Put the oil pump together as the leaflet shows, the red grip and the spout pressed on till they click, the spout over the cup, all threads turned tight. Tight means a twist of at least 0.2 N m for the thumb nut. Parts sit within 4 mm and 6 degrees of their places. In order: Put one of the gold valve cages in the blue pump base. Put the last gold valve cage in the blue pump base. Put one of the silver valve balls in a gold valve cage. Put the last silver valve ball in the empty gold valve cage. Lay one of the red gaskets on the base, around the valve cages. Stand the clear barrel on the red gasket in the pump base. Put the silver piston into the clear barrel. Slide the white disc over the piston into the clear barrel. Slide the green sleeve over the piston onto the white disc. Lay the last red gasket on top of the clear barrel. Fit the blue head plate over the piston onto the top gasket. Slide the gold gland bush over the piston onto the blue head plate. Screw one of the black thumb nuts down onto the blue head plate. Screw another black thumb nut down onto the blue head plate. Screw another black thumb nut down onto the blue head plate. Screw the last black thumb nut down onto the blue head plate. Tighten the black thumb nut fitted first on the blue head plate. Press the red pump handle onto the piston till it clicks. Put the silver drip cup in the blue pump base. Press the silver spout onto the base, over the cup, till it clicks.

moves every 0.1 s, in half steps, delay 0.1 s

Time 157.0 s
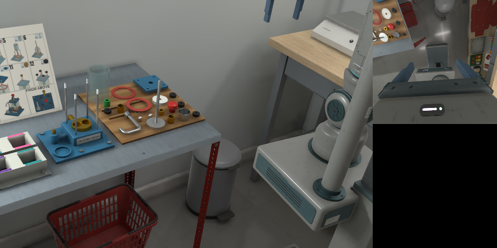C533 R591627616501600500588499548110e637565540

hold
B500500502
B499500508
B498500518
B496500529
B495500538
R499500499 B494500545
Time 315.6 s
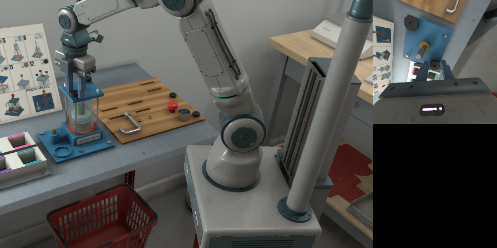C533 R438677547500600501591500459033e506578507

R500500500500378500500
R500500500500378500500
R500500500500378500500
R500500500500376500500
R500502500500376500500
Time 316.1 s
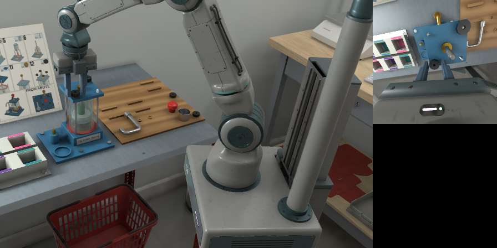C533 R438677546500600500580500560033e508577513

R500500500500378500500
R500500500500378500500
R500500500500378500500
R500502500501376501500
R500502500501376501500
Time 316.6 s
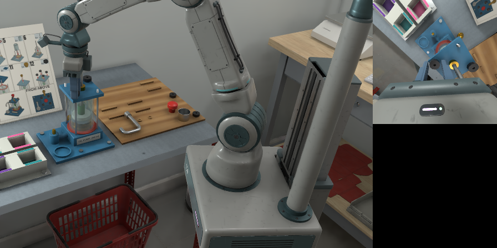C533 R438677546501600500486500599033e510577518

R500500500500378500500
R500500500501378499500
R500502500500378500500
R500502500500376500500
R501500501500380500500
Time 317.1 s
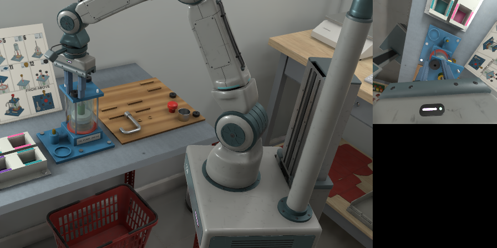C533 R438677546500600501407500536033e512577524

R500500500500398500500
R499500499500428500500
R500502500500482500500
R500500500500536500487
R500500500500582500500
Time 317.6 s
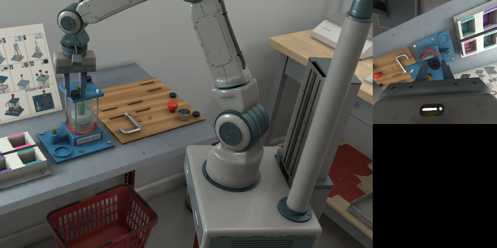C533 R437677546501600500406501466033e513577527

R501500499500608500500
R501500499500618500500
R501500499500620500500
R500500500500622500500
R500500500500622500500
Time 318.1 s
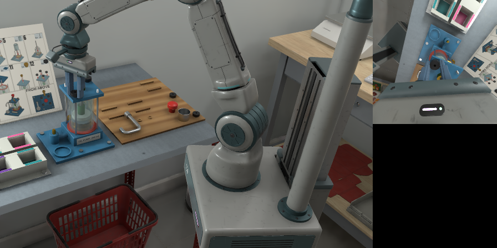C533 R438677546500600501414500550024e512577523

R500500500500622500500
R500500500500622500500
R500500500500622500500
R500500500500620500500
R499500501499620501500
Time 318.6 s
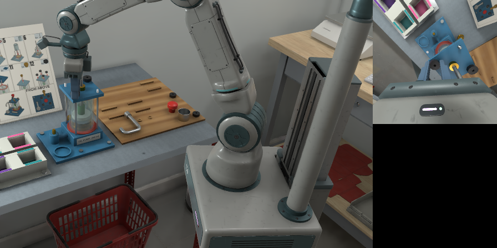C533 R438677546501600501501499600024e509577517

R500500503500622500500
R500500503500622500500
R500498503500622500500
R500498503500622500500
R501498504500622500500
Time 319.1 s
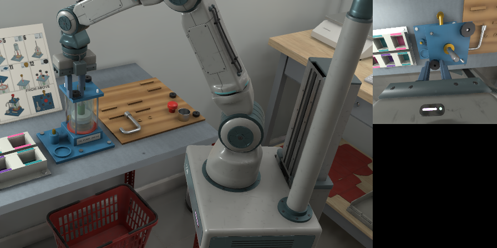C533 R438677546501600500587499549024e507577512

R501500504500622500500
R501500504500622500500
R501500504500622500500e493502482
R501500504500620500500
R501500504500620500500
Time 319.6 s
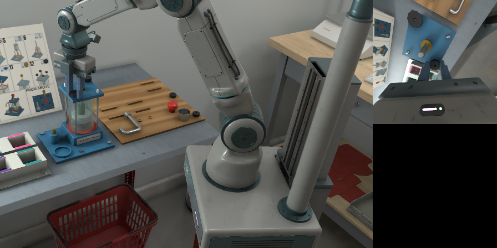C533 R437677546500600500586500449024e505578506

R503500503501622499500
R503500503499622499500
R503500503499618499500
R504500504500600500500
R503498503500578500500
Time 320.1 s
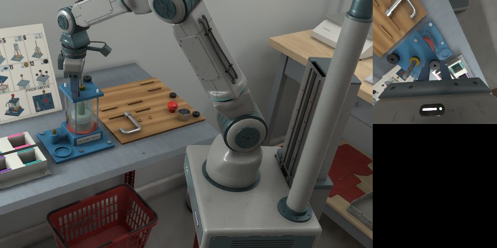C533 R437677546500600500499500400024e502580500

R503498503500544500500
hold
hold
hold
R503498503499474499510
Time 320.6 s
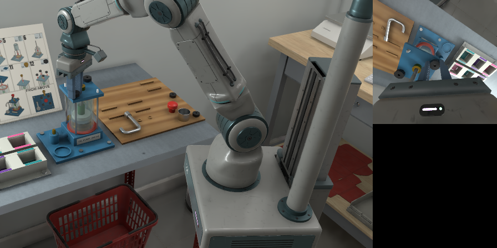C533 R437677546500600501464501407024e500581497

R504498501500446500508
R503500500500412500500
R500502497500392500500
R499500499500380500500
R499500501500380500500
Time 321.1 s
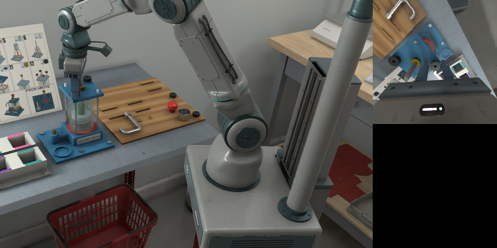C533 R438677546500600500516500401032e502580501

R500500500500380500500
R500500500500378500500
R500500500500378500500
R500500500500378500500
R500500500500380500500
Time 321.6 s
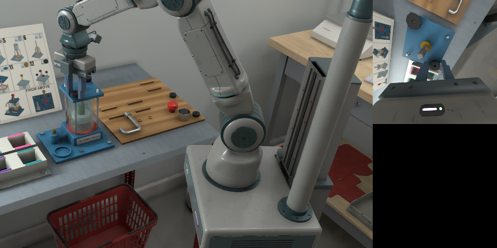C533 R438677546501600500589500455032e505578508

R500498500500380500500
R500500500500380500500
R500500500500378500500
R500500500500378500500
R500500500500378500500
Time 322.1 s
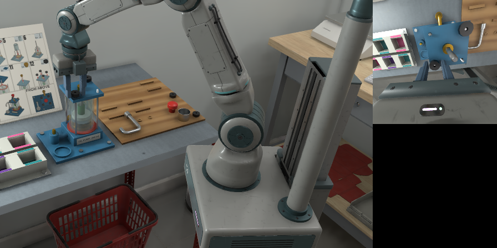C533 R437678546501600500577499563032e508577513

R500500500500380500500
R501500501500380500500
R501500501500380500500
R501500501500378500500
R500500500500378500500
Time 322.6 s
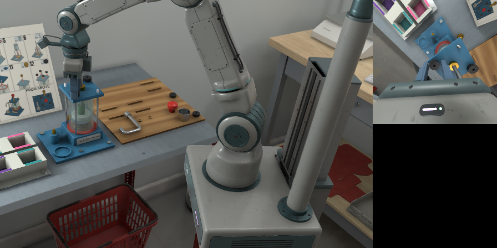C533 R438678547501600500484500599032e510577519

R500500497500378500500
R500500497500380500500
R500500500500380500500
R500500500500380500500
R500500500500382500500
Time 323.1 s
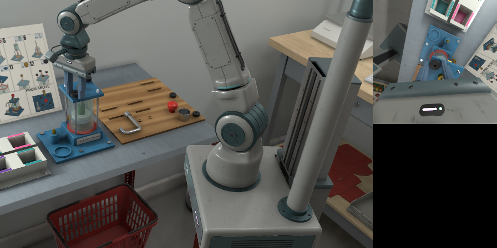C533 R438678546501600500406500535032e512577524

R500500500500398500500
R500500500500428500500
R500500500500482500500
R500500500500536500488
R500500500500582500500
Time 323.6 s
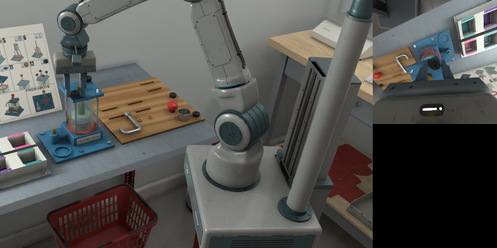C533 R438678546501600500406501465032e513577528

R503500500500608500500
R501500501500620500500
R500500500500622500494
R500500500500622500500
R501500501500620500500
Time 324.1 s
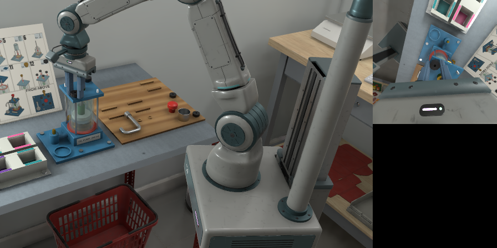C533 R437678546501600500409500541025e511577523

R501500501500622500500
R501500501500622500500
R501500501500622500500
R501500501500620500500
R500500503500622500500
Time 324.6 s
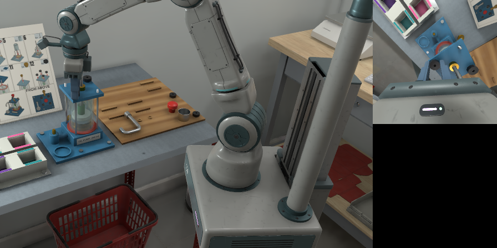C533 R438678546500600500501500600025e509577517

R500500503500622500500
R500500503500622500500
R500500503500620500500
R500500503500620500500
R501500504500622500500
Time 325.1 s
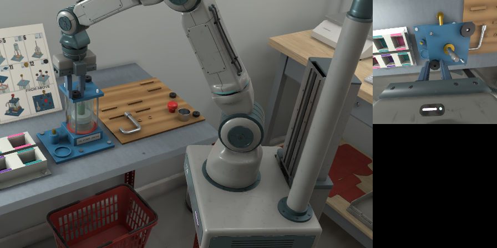C533 R438678546500600500587499549025e507577512

R501500504500622500500
R501500504500622500500
R501500504500622500500e493504482
R501500504500622500500
R503500503500622500500
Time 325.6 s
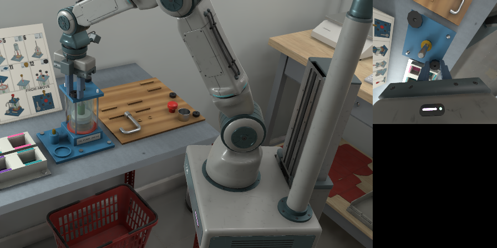C533 R437678546500600500586500449025e505578506

R503500503501620499500
R503500503500620497500
R503500503499618499500
R503500503500602500500
R503500503500578500500
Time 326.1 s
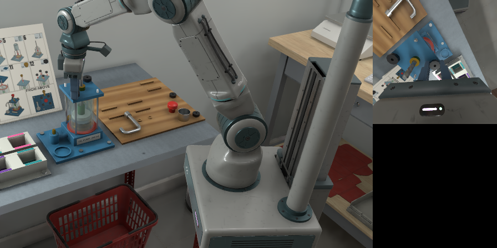C533 R437678546500600500499500400025e502580500

R503500503500544500500
hold
hold
hold
R503500503501472499510
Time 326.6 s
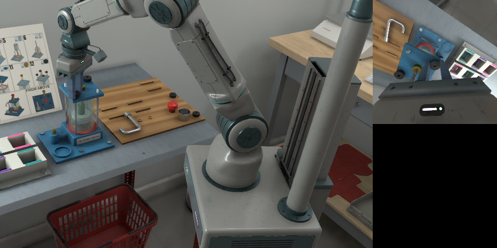C533 R437678546500600500463500407025e500581497

R503500503501444499507
R501500501500412500500
R499500499500390500500
R499500499500378500500
R500500500500376500500
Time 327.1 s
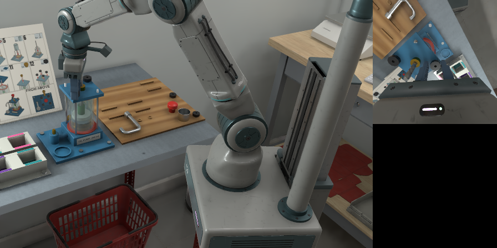C533 R438678547500600501516501401032e502580501

R500500500500378500500
R500498500500378500500
R501500499500378500500
R500500500500376500500
R500500500500376500500
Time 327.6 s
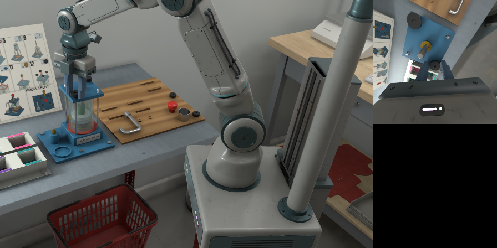C533 R438678546500600501594500466032e505578508

R500498500500376500500
R500500500500378500500
R500500500500378500500
R500500500500378500500
R500500500500378500500
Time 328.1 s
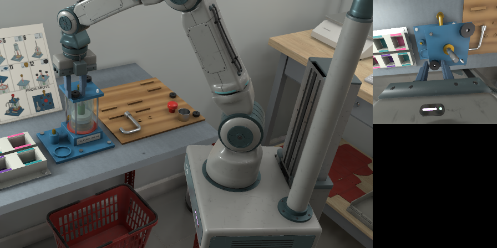C533 R438678546500600500575500566032e508577513

R500500500500378500500
R500500500500376500500
R501500501500376500500
R501500501500378500500
R501500501500378500500
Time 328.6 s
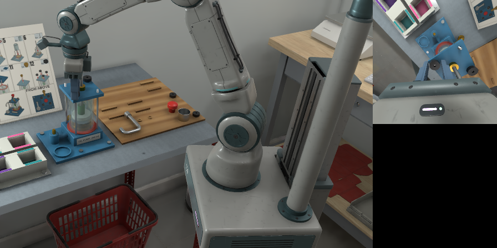C533 R438678546501600500478500598032e510577519

R500500500500378500500
R500500497500376500500
R499500499501380501500
R500500500501398501500
R500500500500428500500
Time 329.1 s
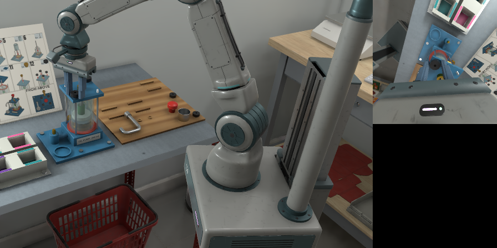C533 R438678546501600500404500529032e512577524

R500500500500482500500
R499500499500536500488
R501500499500584500500
R501500499500610500500
R500500500500622500500
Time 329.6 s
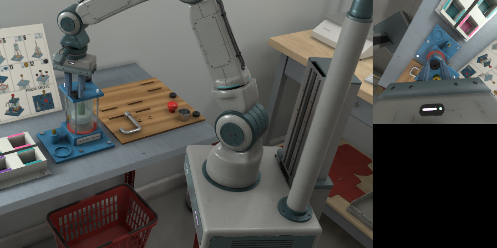C533 R437678546500600501404500526025e512577524

R500500500500624500500
R500500500500626500500
R500500500500626500500
R500500500500624500500
R501500501500624500500
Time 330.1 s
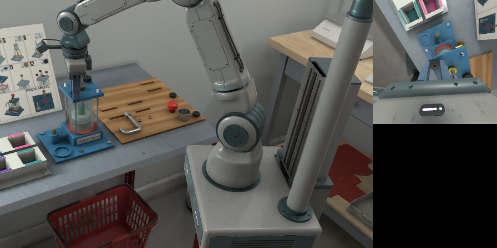C533 R438678546501600501477499597024e510577519

R501500501500624500500
R501500501500624500500
R500500503500626500500
R500500503500626500500
R500500503500624500500
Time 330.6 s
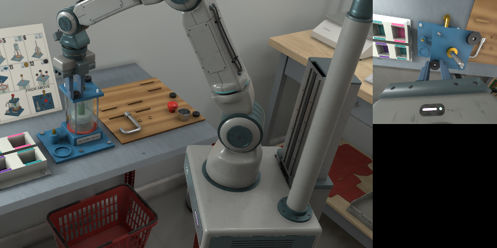C533 R438678546501600500575499567024e507577513

R500500503500624500500
R501500504500624500500
R501500504500624500500
R501500504500624500500e493502482
R501500504500626500500
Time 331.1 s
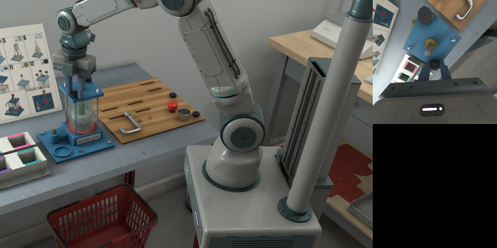C533 R437678546501600500597499477024e505578507

R503500503500626500500
R503500503501624499500
R503500503501624499500
R503500503501622499500
R503500503500604500500
